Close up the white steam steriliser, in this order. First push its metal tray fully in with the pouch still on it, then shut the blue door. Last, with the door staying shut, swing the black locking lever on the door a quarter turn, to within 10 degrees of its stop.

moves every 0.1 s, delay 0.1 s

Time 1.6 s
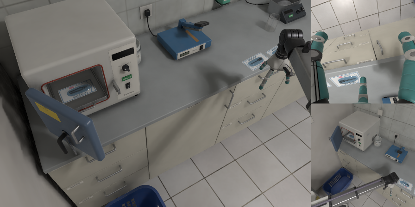C551 R642721464500600500404500528142t500418647i571541647m429541647e640659439

hold
R494500501501500501500t500504500i497498500m503498500
R485500503502501503500t500505500i496498500m504498500
R472499503504502505500i496498500m504498500
R460499504505502506500t500504500i496498500m504498500
R452498504506503508500i497498500m503498500
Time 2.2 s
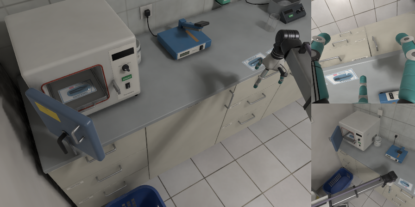C551 R633720465495600504405494529137t500423647i566538647m434538647e637659438

R448497503506503510500t500503500i497498500m503498500
R447496501506503511500t500503500i497498500m503498500
R446494500506504511500t500503500i497498500m503498500
R447494499505504511500t500503500i497498500m503498500
R447493498505504511500t500503500i497498500m503498500
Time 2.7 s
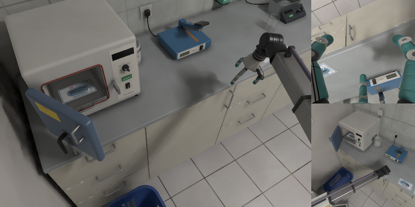C551 R604718466478596516410474534125t500429647i561535647m439535647e621659432

R447491496504504512500t500503500i497498500m503498500
R448490495504504512500t500503500i497498500m503498500
R448489494503505512500t500503500i497498500m503498500
R449488492502505513500t500503500i497498500m503498500
R449487490502505513500t500503500i497498500m503498500
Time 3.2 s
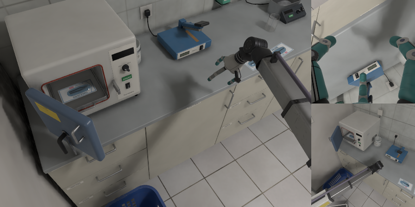C551 R575713464460588524421453539115t500434647i556532647m444532647e605659425

R449486489501505513500t500503500i497498500m503498500
R450485488501505514500t500503500i497498500m503498500
R451485487500504514500t500503500i496498500m504498500
R452484485499505514500t500503500
R452483484499505514500t500503500i496498500m504498500
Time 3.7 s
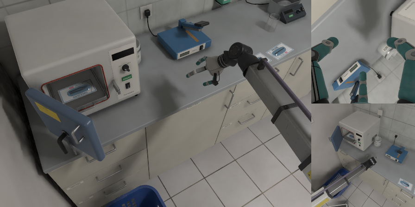C551 R547706458442576530439435545104t500439647i552529647m448529647e590659416

R452482482498505515500t500503500i496498500m504498500
R453481481497505515500t500503500i496498500m504498500
R454480480497505516500t500503500i496498500m504498500
R455479478496506516500t500504500i496498500m504498500
R457479477495506516500t500504500i496498500m504498500
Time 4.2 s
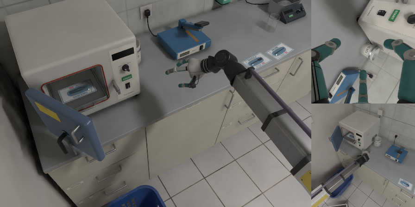C551 R520695448426559534463424553093t500443647i546527647m454527647e576659404

R458478476494505516500t500504500i496498500m504498500
R459477475493505517500t500503500i496498500m504498500
R461477474492505517500t500503500i496498500m504498500
R464478473492505516500t500504500i496497500m504497500
R466479473491505516500t500504500i496497500m504497500
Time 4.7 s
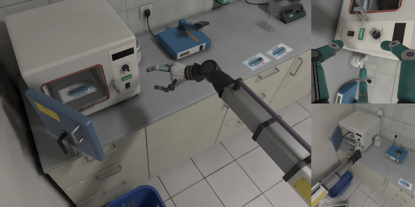C551 R497683434415539536493425566081t500449647i541524647m459524647e562659391

R468479473490505516500t500505500i496497500m504497500
R471480473490505515500t500505500i495498500m505498500
R473481473490504515500t500505500i495498500m505498500
R475481473489504515500t500505500i495497500m505497500
R477483474488504514500t500505500i495497500m505497500
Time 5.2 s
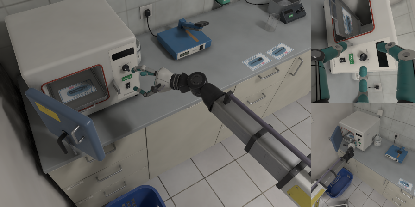C551 R481672419410522538519441578066t500456647i534520647m466520647e551659376

R479484474488504514500t500505500i495497500m505497500
R480484474488504514500t500506500i495497500m505497500
R482486473487503513500t500506500i495497500m505497500
R484487474487503513500t500506500i495497500m505497500
R485488475487503513500t500506500i495497500m505497500
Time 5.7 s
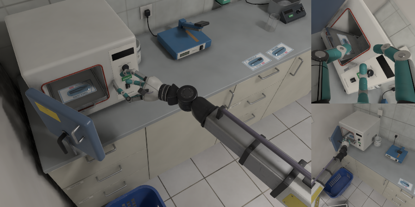C551 R470664405409508541537468587048t500465647i527516647m473516647e542659362

R486490475487503512500t500506500i495497500m505497500
R489492477487503511500t500506500i495497500m505497500
R492494481489502509500t500506500i495497500m505497500
R494496487492501506500t500506500i495497500m505497500
R497498493496501503500t500506500i495497500m505497500
